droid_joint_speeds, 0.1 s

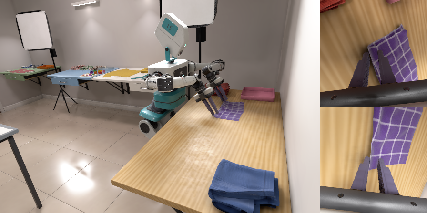R joints 105 42 -103 130 -115 78 -2, 461 -128 807, 53 4 -85, 85 7 53, 20. L joints 87 40 -84 133 -121 98 172, 439 139 809, 53 5 -85, 84 -14 52, 20. Torso joints 190. Base. Camera 862 -1292 1369, -54 75 -38, 83 56 -8

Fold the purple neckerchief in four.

[0.20, 0.05, 0.17, 0.10, 0.45, 0.14, -0.06, 0.82, -0.12, -0.09, 0.49, 0.06, 0.37, 0.34, -0.02, 0.82, 0.001, 0.000, 0.000, 0.00]
